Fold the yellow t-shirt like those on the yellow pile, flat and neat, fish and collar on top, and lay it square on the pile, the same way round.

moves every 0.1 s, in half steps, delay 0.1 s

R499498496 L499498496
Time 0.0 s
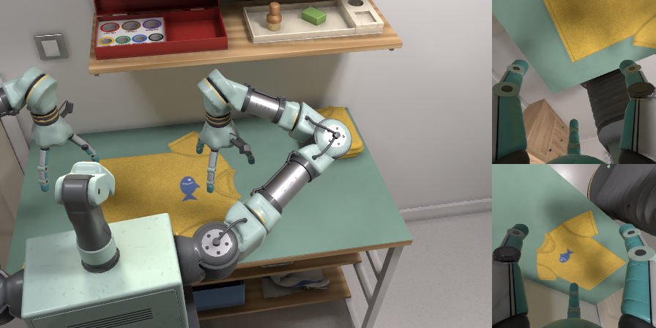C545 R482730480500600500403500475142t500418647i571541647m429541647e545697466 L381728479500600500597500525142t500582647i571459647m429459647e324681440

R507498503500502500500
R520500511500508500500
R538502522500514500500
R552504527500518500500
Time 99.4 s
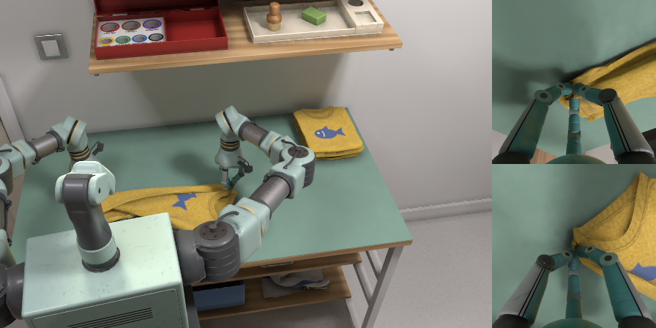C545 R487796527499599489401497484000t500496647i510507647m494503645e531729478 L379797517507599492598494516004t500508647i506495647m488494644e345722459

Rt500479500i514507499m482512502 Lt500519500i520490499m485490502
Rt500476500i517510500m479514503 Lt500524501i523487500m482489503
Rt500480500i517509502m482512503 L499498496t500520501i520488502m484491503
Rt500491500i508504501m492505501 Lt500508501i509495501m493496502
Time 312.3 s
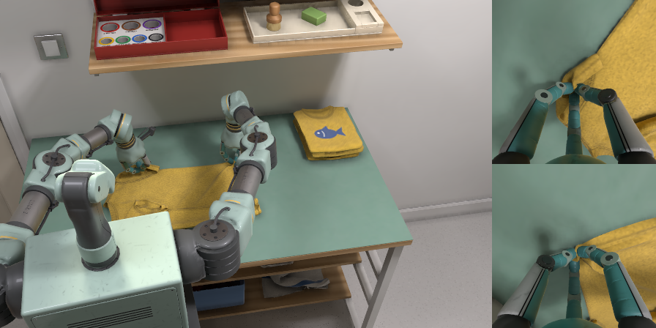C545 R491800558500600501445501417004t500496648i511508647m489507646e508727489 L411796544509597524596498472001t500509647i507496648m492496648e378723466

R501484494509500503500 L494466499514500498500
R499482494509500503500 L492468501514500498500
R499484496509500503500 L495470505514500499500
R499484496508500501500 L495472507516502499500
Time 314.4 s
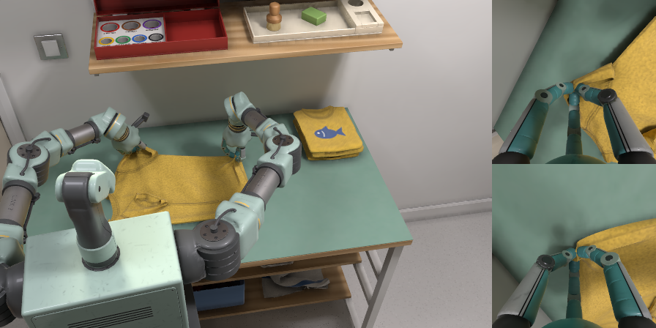C545 R491794558497598517444512418004t500496648i511508647m489507646e522724484 L408783555510585552596506471001t500509647i507496648m492496648e366717465

hold
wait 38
R499494496502500500500 L499494492
R499492496504500499500 L500490490
R501490494506500499500 L501486486502500502500
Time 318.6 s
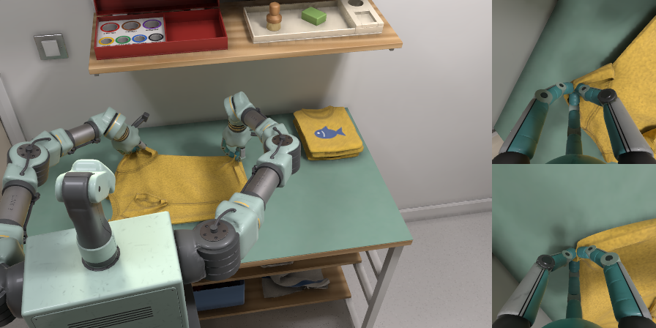C545 R491794558497598517444513418004t500496648i510508647m489507647e522724484 L408783555510585552596506471001t500509647i507496648m492496648e366717465

R501488494508500501500 L503486483
R503486491508500501500 L502486479502500502500
R502486489508500501500 L502484477
R500486490508500501500 L504482475502500500500
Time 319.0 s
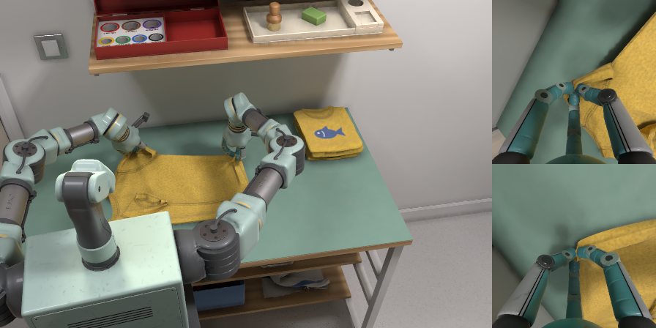C545 R492792558497598521444516418004t500496648i510508646m489507647e525724482 L408781553509585552595508471001t500509647i507496648m492496648e364714465

R500486490511500502500 L504482475502500502500
R502488487511500502500 L505486471502500502500e485496497
R503492485511500502500 L505488471504500501500
R503494485510500500500 L504490467
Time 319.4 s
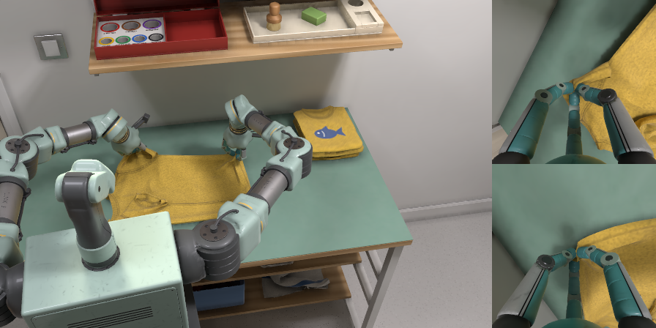C545 R492791557496596527444520419004t500496648i510508646m489507647e530724480 L409779550509584553595509471001t500509647i507496648m492496648e361711464

R503494483511500502500 L504490465
R502496479513500502500 L505492460502500502500
R502498477513500502500 L507492458
R504498475513500502500 L507492458505500503500
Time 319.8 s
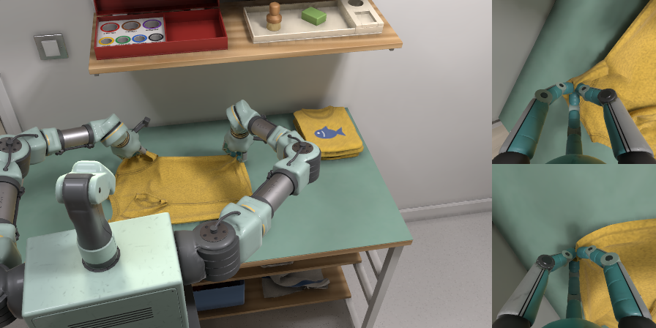C545 R493790554495594533444525421004t500496648i510508646m489507647e535724477 L410778544508583555595509471001t500509647i507496648m493496648e357709463

R502496475513500502500 L506494456
R504496475513500502500 L506498456502498502500
R502496477513500502500 L507498458502498502500
R502498479513500502500 L507502458
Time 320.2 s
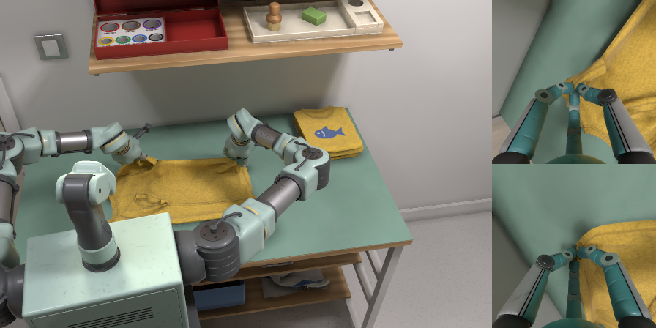C545 R493790551494592540444530423004t500496648i510508646m489507647e540725472 L411777537507582557595511472001t500509647i507496648m493496648e354707462

R502500479513500502500 L505506459
R502504479511500502500 L505514460500500502500
R502504479511500502500 L505520460
R503506481511500502500 L505524462502498502500
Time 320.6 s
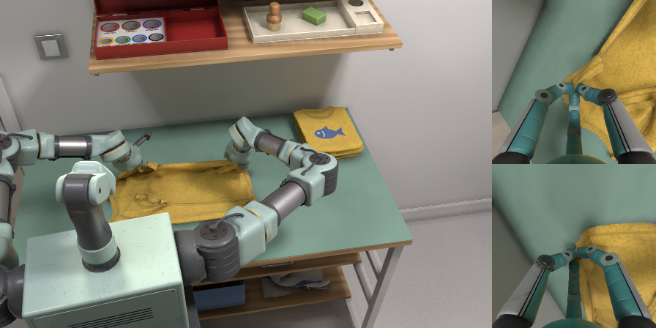C545 R494791548493589546443534425004t500496648i510508646m489507647e544726468 L413778531506582557595512473001t500509647i507496648m493496648e353705462

R503506481511500502500 L506524464
R503506483511500502500 L505524469
R501506484509500503500 L503522471500500502500
R502504487508500501500 L504522475
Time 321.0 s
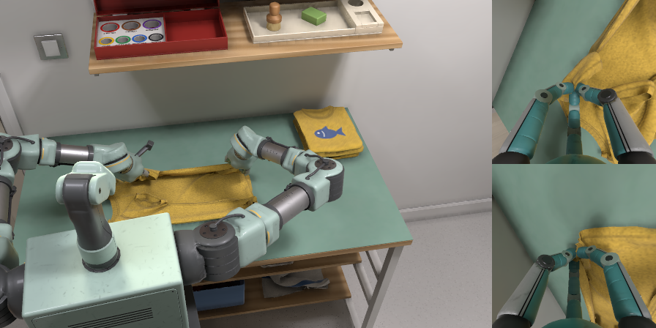C545 R495792545492585551443538427004t500496648i510508646m489507647e548728465 L414783525505581558596513474001t500509647i507496648m493496648e353707462

R500504488506500501500 L504520477
R500504490506500501500 L504520479
R500504490506500501500 L503520481500498502500
R500504490 L501518484
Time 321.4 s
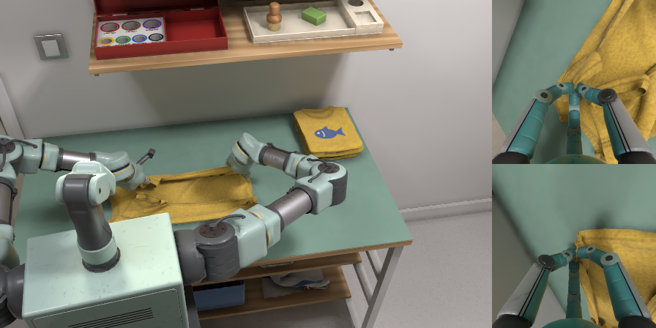C545 R495794543492583555443541429004t500496648i510508646m489507647e549729463 L415787521504581558595514474001t500509647i507496648m493496648e353709462

R500504490504500499500 L501518484
R501504492504500499500 L501516486
R501502492504500501500 L502514487
R501502494 L500512490
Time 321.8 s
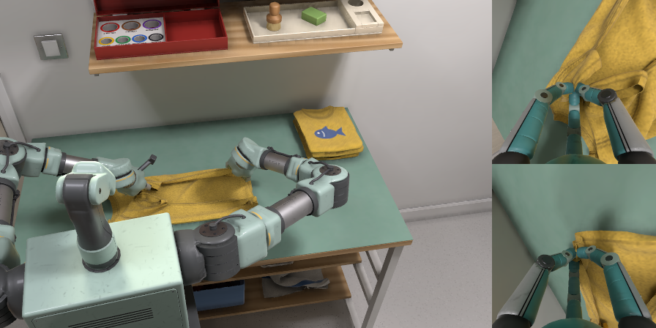C545 R495795542492582557443543430004t500496648i509508646m489507647e550730462 L415791519503581558596515474001t500509647i507496648m493496648e354711463

R501502494 L499510492
L499506494
hold
hold
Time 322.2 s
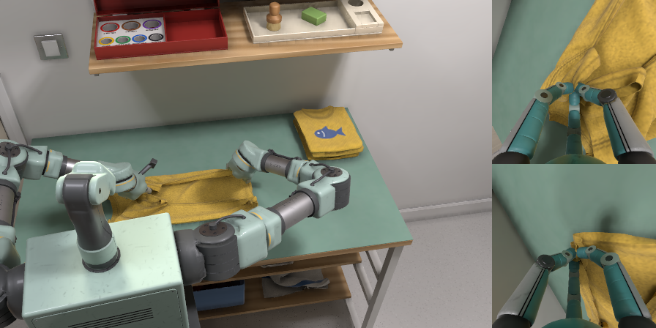C545 R496796541491581558442543431003t500496648i509508646m489507647e551730461 L415793518503581558596515474001t500509647i507496648m493496648e354713463

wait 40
R499494496 L499496494
R499494494 L499496492
R500492490 L500496490
R500494488 L500496488
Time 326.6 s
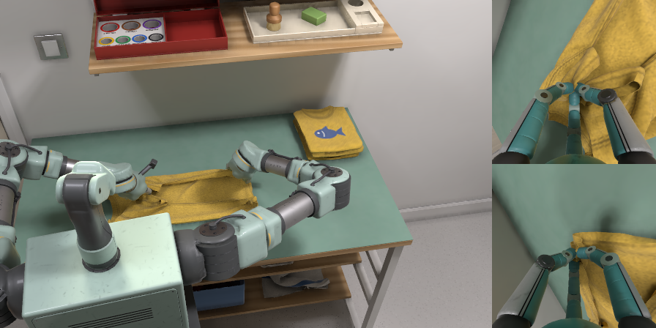C545 R496795541491581558442543431003t500496648i509508646m489507647e551730461 L415793517503581558596515474001t500509647i507496648m493496648e354713463

R502494487 L501496486
R502496487 L501496486
R502496487 L499498486
R502498487 L499500486
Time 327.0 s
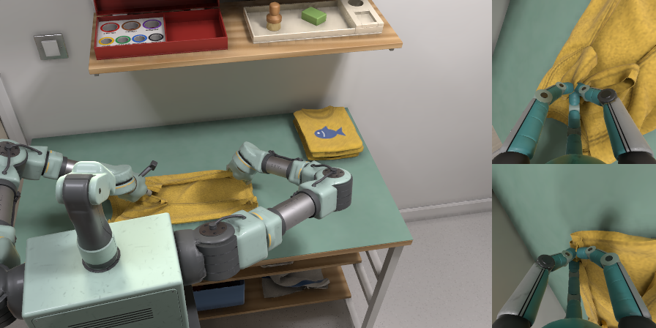C545 R496795539491581558442543431003t500496648i509508646m489507647e552730460 L416793515503581558595515474001t500509647i507496648m493496648e354713463

R502500489 L502504487
R500500490500498500500 L502506487
R500502490 L502506489
L501504492
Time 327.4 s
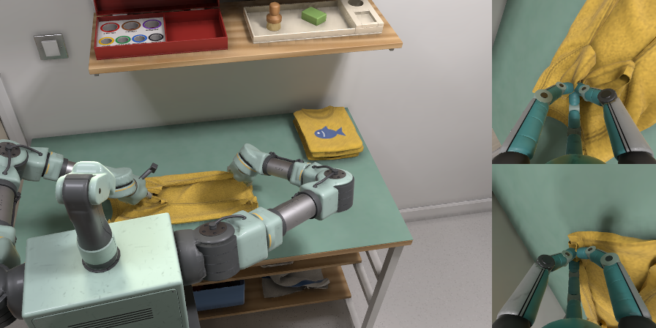C545 R496796538491581558443543431003t500496648i509508646m489507647e553730459 L416794513503581558596515474001t500509647i507496648m493496648e354713463

hold
R499498496 L499500496
hold
hold
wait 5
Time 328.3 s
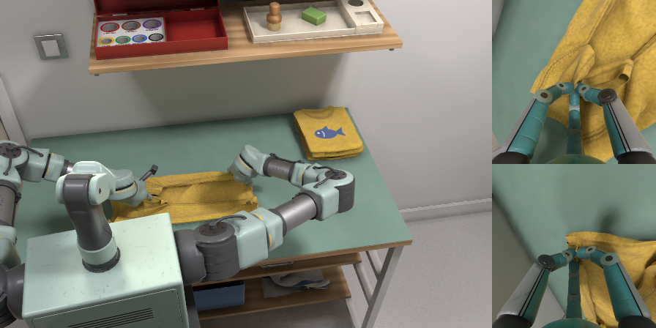C545 R497796537490581558443543430003t500496648i509508646m489507647e553730458 L416795513503581558596515474001t500509647i507496648m493496648e354714463

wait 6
Rt500522484i476483480m528484479 Lt500477485i471516476m530516475
Rt500503493i491492491m512493491 Lt500494493i489506489m512506489
Rt500485498i508502499m495503499 Lt500512498i509495497m492495497
Rt500481499i514506501m489508500 Lt500517500i515491499m485491499
Rt500479501i516508503m487510502 Lt500518502i517490501m483489501
Rt500489501i509505502m491506501 Lt500509501i510494501m489493501
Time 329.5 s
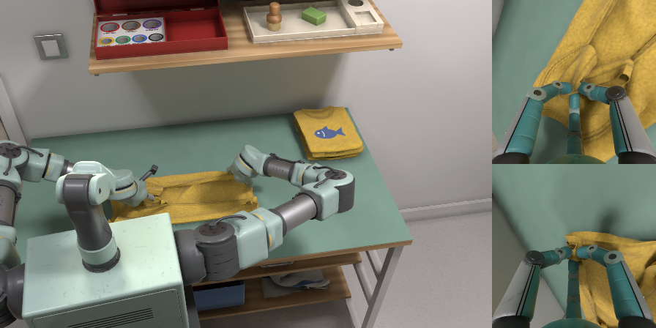C545 R497796537490581558443543430017t500484645i514509645m485508645e553730458 L416795513503581558596515474016t500518645i513493645m487493645e354714463

Rt500497501i503502501m497502501 Lt500502500m496498500
Lt500499500i500500501
Lt500497499i497502499m504502499
Rt500501500 Lt500493498i492505497m509505497
Lt500490497i488507495m512507496
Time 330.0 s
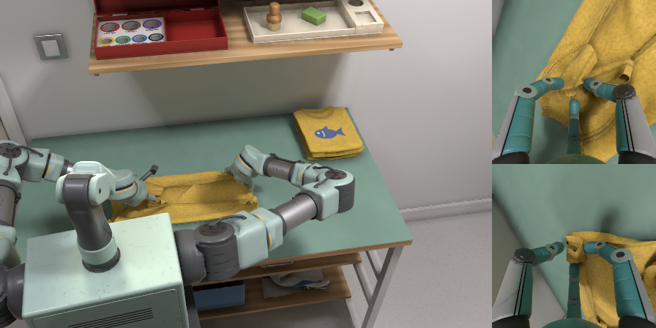C545 R497796537490581558443543430037t500473647i523513647m477514647e553730458 L416795513503581558595515474036t500526646i523487646m477487646e354714463

Lt500493498i492504497m508505497
Lt500498500i497501500m502501500
Li501499502
Lt500502501i503498502m497498502
Lt500501501m497498502
Lt500501501i502499501
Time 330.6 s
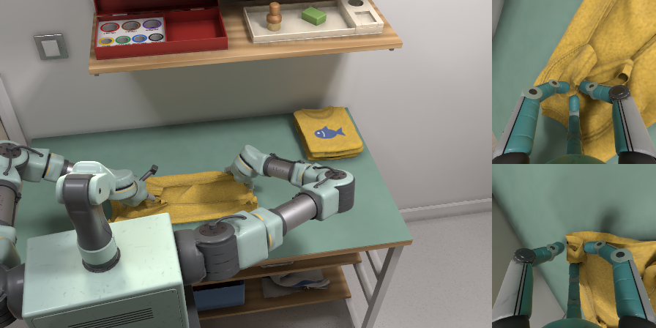C545 R497796537490581558443543430037t500474647i523513647m477513647e553730458 L416795513503581558596515474017t500518645i514492644m486492644e354714463

Lt500501501i502499501m498499501
Lt500501501i502499501
hold
Li501499501m499499501
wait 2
R499492496 L499492496
R499488492 L499486494
R500480490 L501478492498500500500
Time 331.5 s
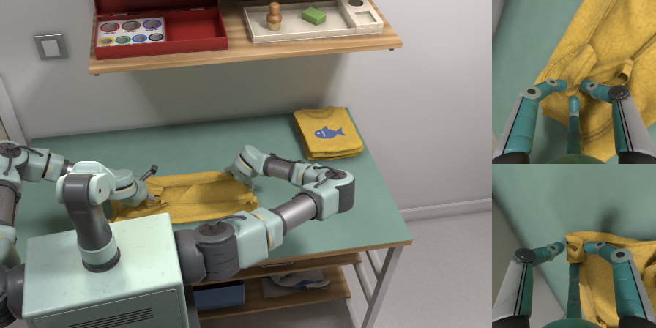C545 R497796537490581558443543430037t500474647i523513647m477513647e553730458 L416794513503581558595515474025t500520646i518489646m483490646e354714463

R502476487 L500474490t500504500i503498500m496498500
R501472486498500498500 L500470490496500501500t500506500i505498500m495497500
R499470486496500499500 L500468488496500499500
R498466490494500499500 L499464486494500499500
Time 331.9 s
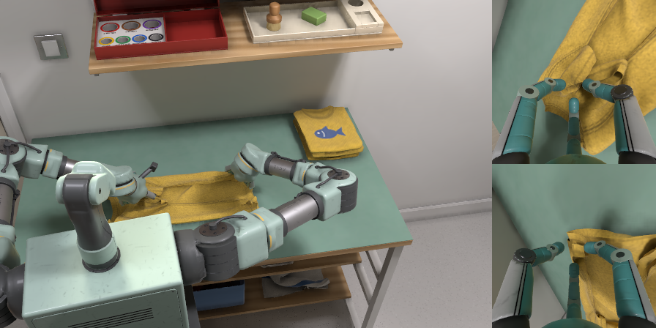C545 R497792535491581557443543430037t500474647i523513647m477513647e555728457 L417790511503582557595515474033t500525646i521488646m479488646e354710463

R499464492492500499500 L501462484491500497500
R499462494491500497500 L505460483491498497500
R499460496489498496500 L509460482489496496500
R500458500486494492500 L515460481487494494500
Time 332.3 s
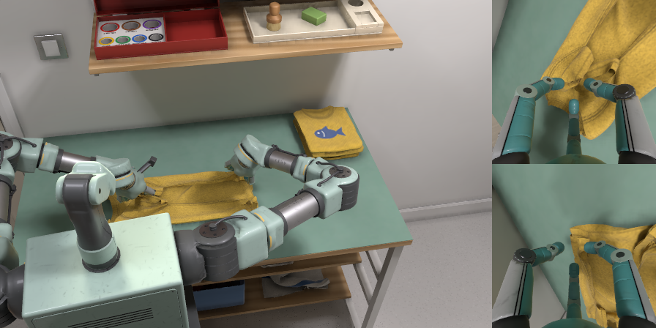C545 R497787534491584554443540428037t500474647i523513647m477513647e555726457 L417784509503585553596512474036t500526646i523487646m478487646e353706462

R500458502484488491500e487472521 L521462480482492493500
R501460504482484489500 L527464481480490491500
R503462504481482487500 L531466480480486489500
R503464504479482487500 L531468482480486489500
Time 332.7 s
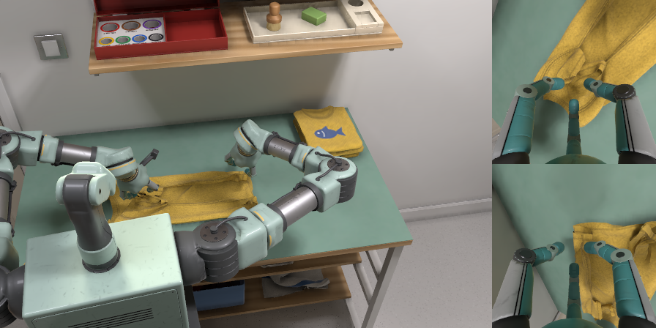C545 R497780535493589545451536421037t500474647i523513647m477513647e553722460 L421778506505590544597506478036t500526646i523487646m478487646e354702462

R500466502479482487500 L529470483480486491500
R498470502482484491500 L526476485482488493500
R500476502486486492500 L522480488487490494500
R500484500 L513488492491492496500
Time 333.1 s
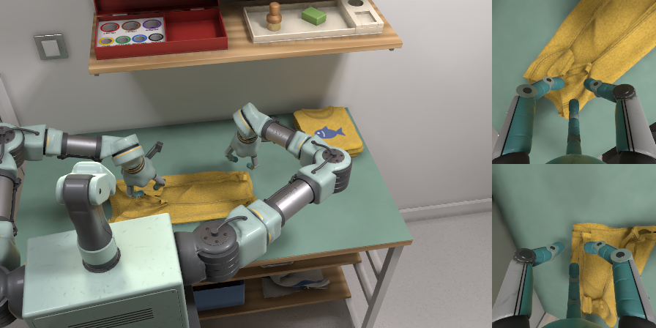C545 R498776535495594534461529412037t500474647i523513647m477513647e550718464 L426774503506594534599499486036t500526646i523487646m478487646e358700462

R500490498495496497500
hold
hold
hold
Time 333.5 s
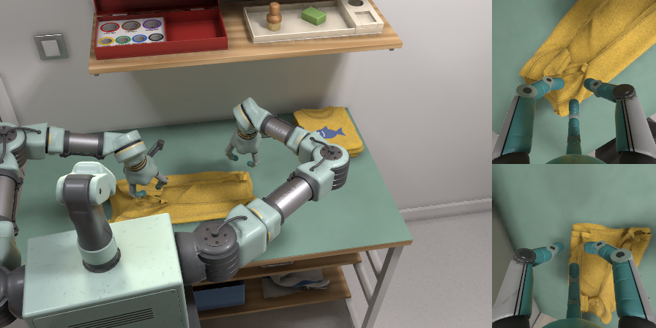C545 R498774535495595531464527410037t500474647i523513647m477513647e549716465 L428773502507595532599497489036t500526646i523487646m478487646e359700463

hold
hold
hold
L498498500
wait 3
R498498498500498498500t500496500i503501500m497501500 L499498496500496498500t500505500i504497500m496498500
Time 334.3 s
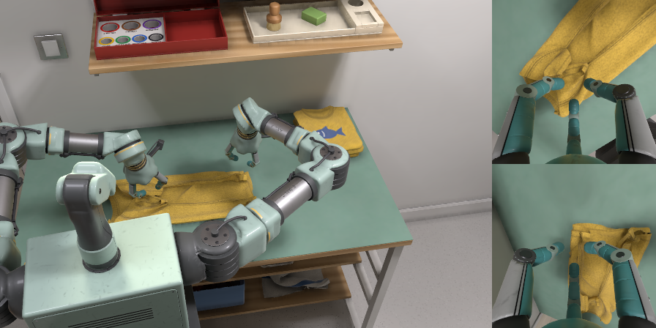C545 R498774535495595531464527411037t500474647i523513647m477513647e549716465 L427773503507595532599497489036t500526646i523487646m478487646e359700463

R498498500500496498500t500493500i506503500m494503500 L499498496499492496500t500507500i506496500m494497500
R498498500499492496500 L499498494499488494500
R498498500497490496500 L499498494499486494500
R496500501497490496500 L499498494497484494500
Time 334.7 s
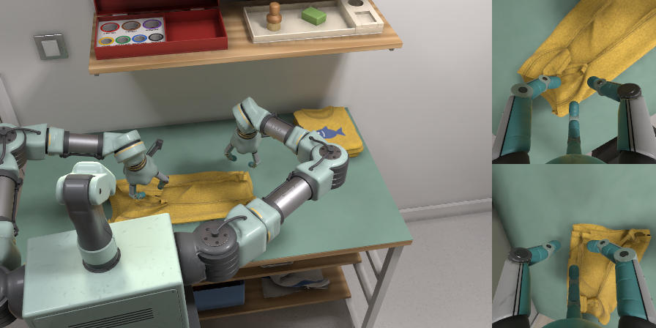C545 R498775536496595530467527409049t500468647i528516647m472516647e548716466 L428773503507595531600495493048t500533646i528484646m472484646e358700463

R496500503497490496500 L501498496497482494500
R496502503497488496500 L501498496497480492500
R498500502497486496500 L503500493497478492500
R496502503497486494500 L501500494496476491500
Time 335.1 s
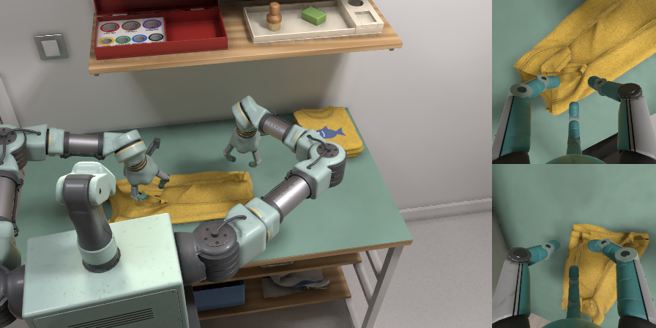C545 R498775536496596528474526407050t500467647i529516647m471516647e547716467 L428774502507595531599491504050t500533646i529484646m472484646e358701463

R496500503497486494500 L501500494496474491500
R494502503497486494500 L501500494496474491500
R496502503495484495500 L501500494496472491500
R496502503495484495500 L501500494496472491500
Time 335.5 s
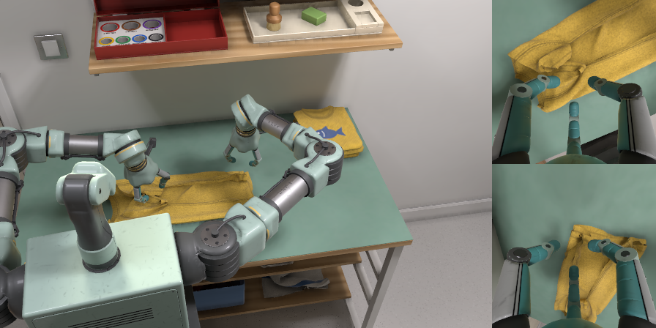C545 R497776537496597525483524405050t500467647i529516647m471516647e545716469 L428774501508595529597486520050t500533646i529484646m472484646e358703463

R496502503495484495500 L501500494496470491500
R494504503495484497500 L503502493496470491500
R494504503495482497500 L503502493496468489500
R496506503495482495500 L503500493494466489500
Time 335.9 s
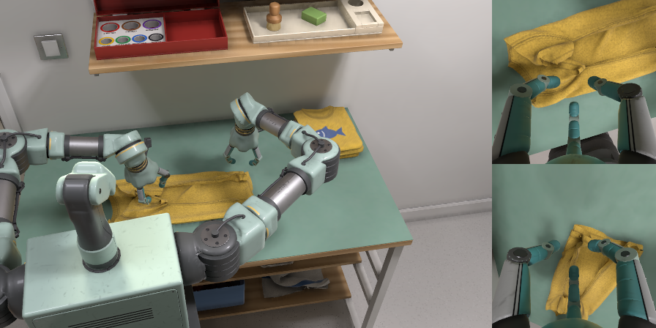C545 R497777538496598522493522403050t500467647i529516647m471516647e543715470 L429775501508596528591481537050t500533646i529484646m472484646e358705463

R497506505497484494500 L501500494494466489500
R497506505495484495500 L503500491494466489500
R494506503495484497500 L503502491494466489500
R496506503495484497500 L503500491494464489500
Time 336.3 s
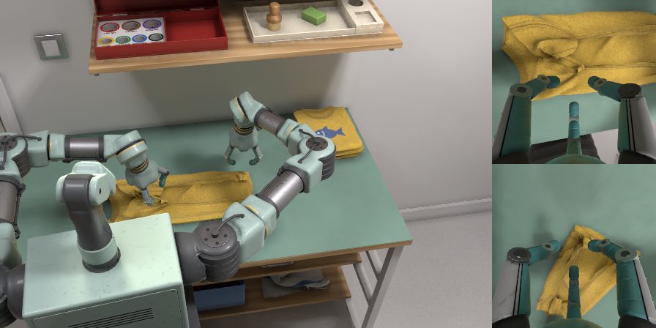C545 R496779539497598519504519402050t500467647i529516647m471516647e541715472 L430775500509596527580477555050t500533646i529484646m472484646e358708463

R496506503495484497500 L503502491494462489500
R496506503495484495500 L503502491494462489500
R496506503495484497500 L503502491494462489500
R494506503495484497500 L503500493494462489500
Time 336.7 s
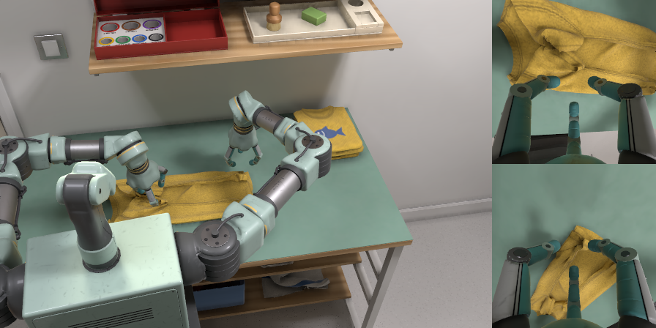C545 R496781540498599515514515402050t500467647i529516647m471516647e539715474 L430776499510596525564475573050t500533646i529484646m472484646e358711464

R496508503495486497500 L503500493494462489500
R496510503495486497500 L503502491492460489500
R498510502495488497500 L503502491492460489500
R498508500496488499500 L503502491492460489500
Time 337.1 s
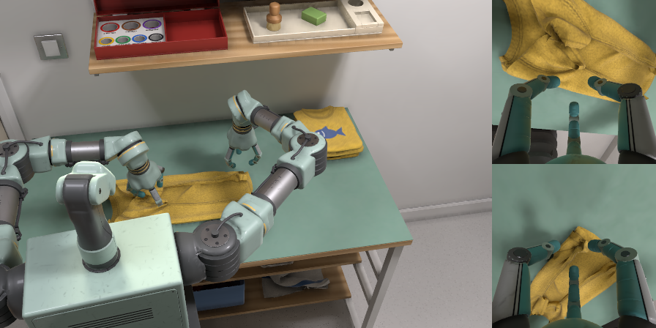C545 R495783541498599512523512403050t500467647i529516647m471516647e537716476 L431777498510597523543475587050t500533646i529484646m472484646e358714464

R498508500496490499500 L503502491494462489500
R496508501496490499500 L505500493494462489500
R496508501497490496500 L503500493494462489500
R496508501498490498500 L503502493492460489500
